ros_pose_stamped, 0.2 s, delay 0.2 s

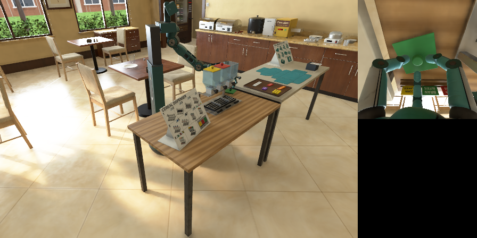R 591 -284 794, 0 0 -100, -100 9 0, 42, tips 0 -29 152, 26 15 152, -26 15 152. Base. Camera -547 -2029 1613, 27 82 -51, 95 -32 -2
pose: {position: {x: 0.5907, y: -0.2839, z: 0.7936}, orientation: {x: -0.674, y: 0.739, z: 0.001, w: 0.000}}
gripper: {position: 0.0424}
thumb: {thumb_x: 0.0000, thumb_y: -0.0287, thumb_z: 0.1523}
index: {index_x: 0.0259, index_y: 0.0150, index_z: 0.1523}
middle: {middle_x: -0.0259, middle_y: 0.0150, middle_z: 0.1524}
base: {forward: 0.0000, left: 0.0000, turn_left: 0.000}

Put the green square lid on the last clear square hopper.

pose: {position: {x: 0.5914, y: -0.2846, z: 0.7718}, orientation: {x: -0.674, y: 0.739, z: 0.001, w: 0.000}}
gripper: {position: 0.0296}
thumb: {thumb_x: 0.0000, thumb_y: -0.0218, thumb_z: 0.1523}
index: {index_x: 0.0199, index_y: 0.0118, index_z: 0.1523}
middle: {middle_x: -0.0198, middle_y: 0.0117, middle_z: 0.1524}
base: {forward: 0.0001, left: 0.0000, turn_left: 0.000}
